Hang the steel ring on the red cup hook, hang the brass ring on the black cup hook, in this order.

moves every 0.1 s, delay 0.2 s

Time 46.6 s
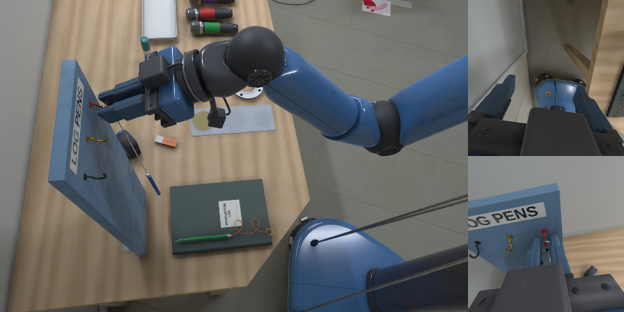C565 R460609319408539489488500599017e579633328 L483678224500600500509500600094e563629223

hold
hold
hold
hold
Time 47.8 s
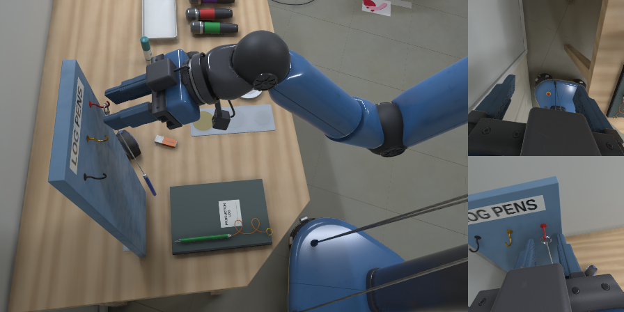C565 R463610319409539489488500599035e581634328 L483678224500600500509500600094e563629223

R531530498517491495500
R530534495524487493500
R528536492529484491500
R526536491530482490500
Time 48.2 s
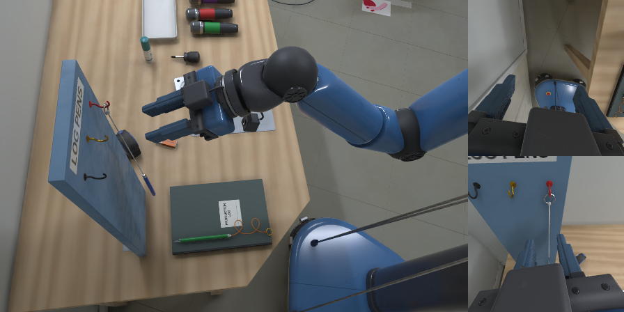C565 R478624318413549489475477594035e595640329 L484678224500600500509500600094e563629223

R526536492529480490500
R527537492528479490500
R528536492527477490500
R528536492525476490500
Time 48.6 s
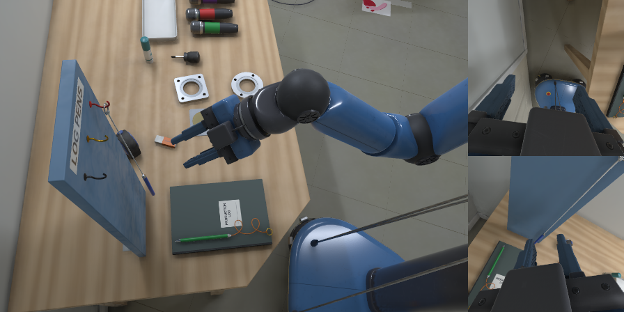C565 R488638314424564490448449568035e600642328 L483678224500600500509500600094e563629223

R527537491524475490500
R527536491523474489500
R527536492521472489500
R526536492519471489500
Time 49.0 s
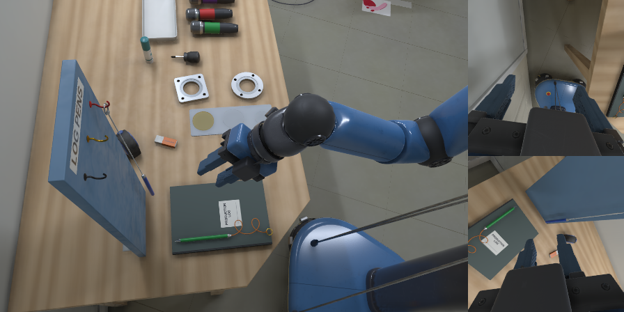C565 R500655310439579492422441521035e606643328 L483678224500600500509500600094e563629223

R527537492518471489500
R528536492517470489500
R528536492516469488500
R527536492514468488500
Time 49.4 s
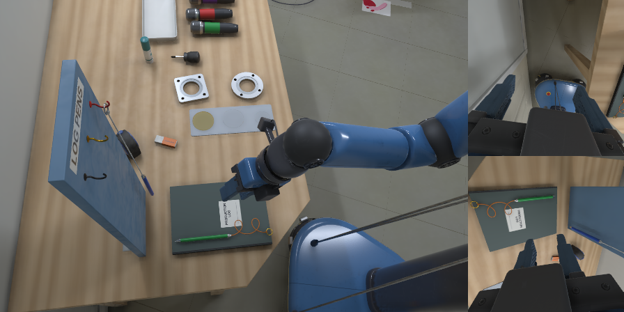C565 R514673306459591494416460462035e612644328 L483678224500600500509500600094e563629223

R527536492511467488500
R527536492509467488500
R527536491508467487500
R526534492507468488500
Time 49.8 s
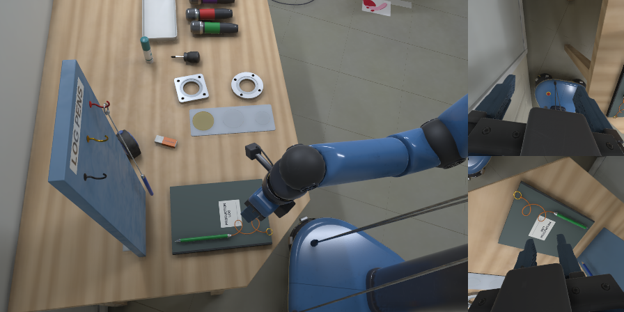C565 R524688303477597496437482424035e613644327 L483678224500600500509500600094e563629223

R523531493505470489500
R518523495503478491500
R512514497501486494500
R506507498500493497500
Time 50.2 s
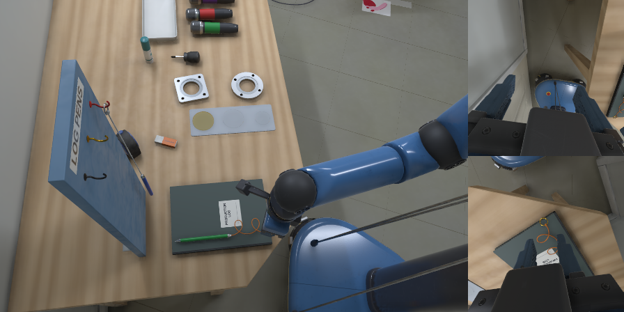C565 R536703299498600500479499402035e612644326 L483678224500600500509500600094e563629223

hold
hold
hold
R500507500500500500489
R500514501
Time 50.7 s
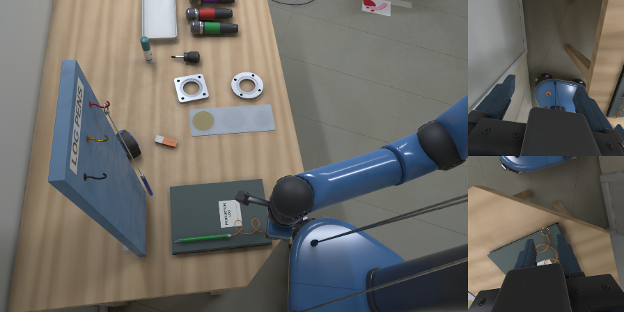C565 R537705299500600500486500401035e612644326 L483678224500600500509500600094e563629223

R500519501
R500522501
R500519500
R500513500
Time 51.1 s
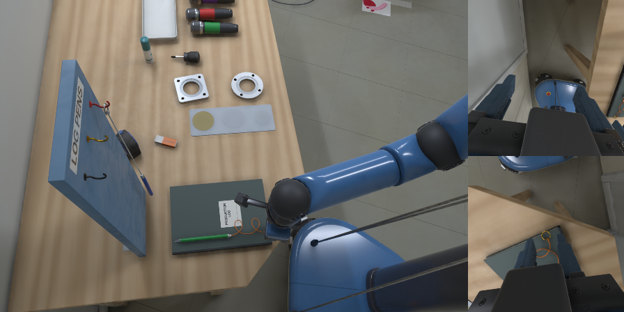C565 R537712299501600500486500401025e611644326 L483678224500600500509500600094e563629223

R500507500
R500503500
hold
hold
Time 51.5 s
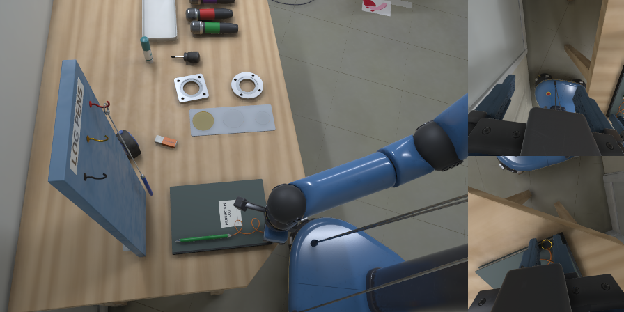C565 R537717299501600500486500401024e611644326 L483678224500600500509500600094e563629223

R500501500500500500489
hold
hold
hold
hold
